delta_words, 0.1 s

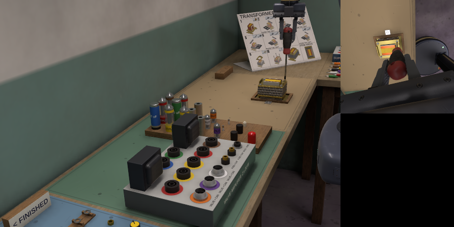R 427 288 1444, -2 100 -2, 96 1 -30, 33. Base. Camera 1329, -2 37 93, 100 7 0

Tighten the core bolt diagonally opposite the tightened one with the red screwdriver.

R left 1 ccw 30 close 9 B500500500
